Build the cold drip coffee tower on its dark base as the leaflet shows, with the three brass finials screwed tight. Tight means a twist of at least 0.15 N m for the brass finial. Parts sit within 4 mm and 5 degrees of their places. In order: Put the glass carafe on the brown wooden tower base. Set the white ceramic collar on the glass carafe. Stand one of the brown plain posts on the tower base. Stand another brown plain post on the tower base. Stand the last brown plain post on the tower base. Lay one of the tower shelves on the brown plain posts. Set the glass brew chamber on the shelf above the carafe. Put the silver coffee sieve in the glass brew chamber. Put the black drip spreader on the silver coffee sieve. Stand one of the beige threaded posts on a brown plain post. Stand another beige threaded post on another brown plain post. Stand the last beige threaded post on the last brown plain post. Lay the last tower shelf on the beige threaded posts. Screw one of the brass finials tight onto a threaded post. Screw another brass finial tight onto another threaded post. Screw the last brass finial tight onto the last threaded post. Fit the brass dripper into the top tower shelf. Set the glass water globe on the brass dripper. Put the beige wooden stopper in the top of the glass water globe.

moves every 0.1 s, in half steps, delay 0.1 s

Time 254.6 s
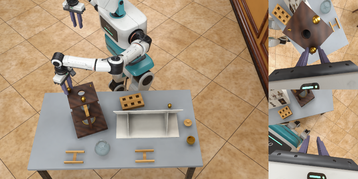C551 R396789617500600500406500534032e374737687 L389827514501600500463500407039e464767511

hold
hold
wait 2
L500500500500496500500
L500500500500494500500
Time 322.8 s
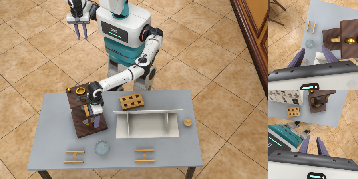C551 R407789589500600500400500497032e361735646 L433834461485599493457499590076e502777513

L513596471495472508500
L510600477495472508500
L508600483495474506500
L503594488495476506500
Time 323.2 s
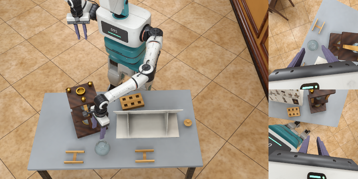C551 R407789589500600500400500497032e361735646 L436853456483598487440500580076e506785512

L503582492496480504500
L502560496496486502500
L500538498498492502500
L500518500
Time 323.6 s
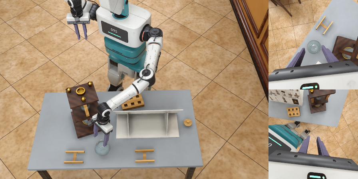C551 R407789589500600500400500497032e361735646 L437872454482597482428500569076e507795512

hold
hold
hold
L500510500
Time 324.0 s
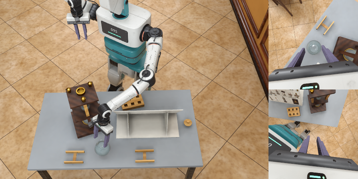C551 R407789589500600500400500497032e361735646 L437874454482597482428500569076e507795512

L500524500
L500536500
L500540500
L498532500
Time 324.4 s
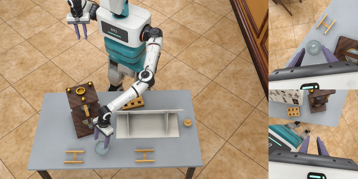C551 R407789589500600500400500497032e361735646 L437881454482597482428500569076e505799513

L500522500
L500510500
L500504500
hold
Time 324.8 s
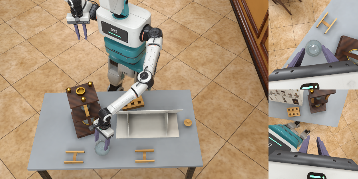C551 R407789589500600500400500497032e361735646 L437884454482597482428500569076e504800513

hold
L500500500500500500460
L500500500500500500460
L500500500500500500460
L500500500500500500460
L500500500500500500460
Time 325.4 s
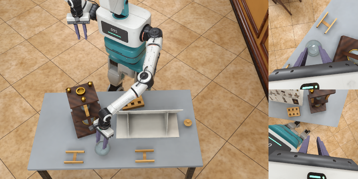C551 R407789589500600500400500497032e361735646 L436884454482597482428500569049e504800513

L500500500500500500490
L500500500500500500490
L500500500500500500490
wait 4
L500480500500502500500
L500458500500504500500
L500428502500508502500
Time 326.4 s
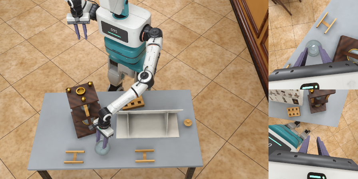C551 R407789589500600500400500497032e361735646 L437880454482597482429500570049e506798513

L500406504500510500500
L498396504500514500500
L495396506500516500500
L495396508500516500500e504446498
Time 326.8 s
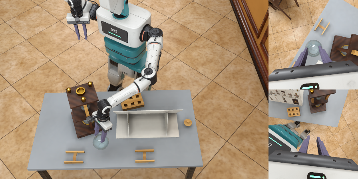C551 R407789589500600500400500497032e361735646 L436858455480597483436500577049e510788511

L493394509502516500500
L493394511500516500500
L493396515500516500500
L492398517500516500500
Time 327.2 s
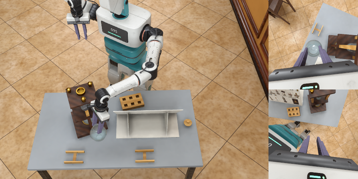C551 R407789589500600500400500497032e361735646 L435834458478597486447500585049e509777512

L490398519500516500500
L488398525500516500500
L483400529500514500500
L481404532500514500500
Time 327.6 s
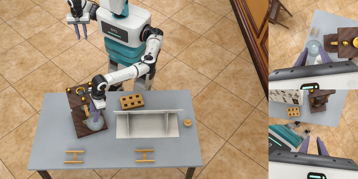C551 R407789589500600500400500497032e361735646 L432814462477597489456500590049e506769514

L481410536500516500500
L480418540500514500500
L478426544500512500500
L476436550500512500500
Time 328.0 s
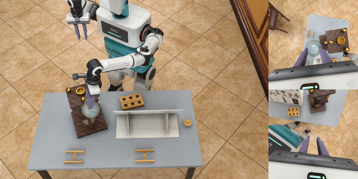C551 R407789589500600500400500497032e361735646 L427793472476597492467500594049e499757520

L473444554500514500500
L469452557500514500500
L466458565500512500500
L461464577500514500500
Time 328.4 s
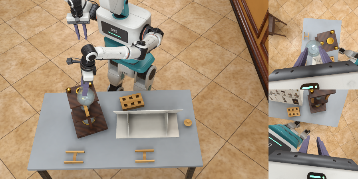C551 R407789589500600500400500497032e361735646 L421782485475597494477500597049e494752524

L459468583500514500500
L461480581500514500500
L463494573500514500500
L468514563500512500500
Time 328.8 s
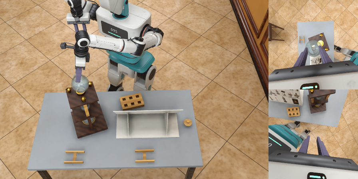C551 R407789589500600500400500497032e361735646 L412778503475597496488501599049e491749527

L473534556502512502500
L480550540502512502500
L488558525502510500500
L495550512
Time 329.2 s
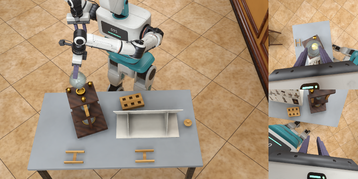C551 R407789589500600500400500497032e361735646 L407786512474597498495500600049e492752525

L498536504500502500500
L500516502500502500500
hold
L500498500
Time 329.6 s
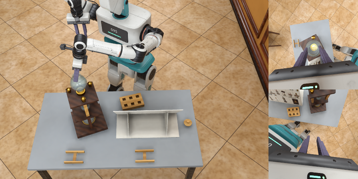C551 R407789589500600500400500497032e361735646 L407793513474597500498500600049e493756522

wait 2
L500502500
L500506500e506494501
L500508500e506494501
L502506500e504500498
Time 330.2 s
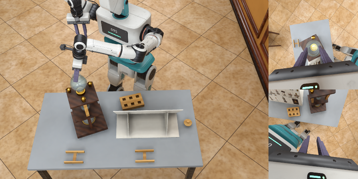C551 R407789589500600500400500497032e361735646 L407794513474597499498500600049e494755522

L500508500e502506496
L500508500
L500508500
L500508500
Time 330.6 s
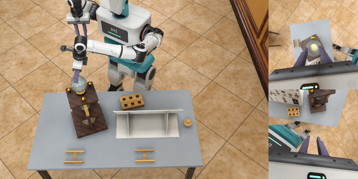C551 R407789589500600500400500497032e361735646 L407796513474597499498500600049e494756522

L500508500
L500508500
hold
hold
